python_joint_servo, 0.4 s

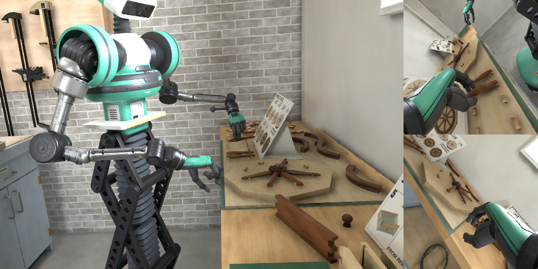R joints -22 22 -11 118 50 -38 -50, 367 -102 946, 36 20 -91, 58 71 39, 26, tips 15 26 124, 24 67 125, 6 67 125, -10 40 66, -21 39 60. L joints -35 40 39 86 98 -81 -104, 241 497 940, 19 -8 -98, -46 87 -16, 15, tips 15 -31 124, 24 -62 125, 6 -62 125, -10 -41 59, -21 -41 53. Torso joints 446. Base. Camera 775 -974 1344, -43 87 -23, 90 43 -7
right.servo_j([-0.386, 0.387, -0.187, 2.057, 0.876, -0.661, -0.868])
right.gripper.move(0.026)
right.move_thumb(0.015, 0.026, 0.124)
right.move_index(0.024, 0.067, 0.125)
right.move_middle(0.006, 0.067, 0.125)
right.move_ring(-0.010, 0.040, 0.066)
right.move_little(-0.021, 0.039, 0.060)
left.servo_j([-0.607, 0.698, 0.676, 1.509, 1.718, -1.409, -1.808])
left.gripper.move(0.015)
left.move_thumb(0.015, -0.031, 0.124)
left.move_index(0.024, -0.062, 0.125)
left.move_middle(0.006, -0.062, 0.125)
left.move_ring(-0.010, -0.041, 0.059)
left.move_little(-0.021, -0.041, 0.053)
torso.move(0.446)
base.move(0.000, 0.000, 0.000)

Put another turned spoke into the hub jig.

right.move_thumb(0.015, 0.027, 0.124)
right.move_middle(0.006, 0.068, 0.125)
right.move_ring(-0.010, 0.041, 0.066)
left.servo_j([-0.750, 0.575, 0.747, 1.920, 1.457, -1.115, -1.520])
left.gripper.move(0.001)
left.move_thumb(0.016, -0.037, 0.123)
left.move_index(0.024, -0.058, 0.124)
left.move_middle(0.006, -0.061, 0.124)
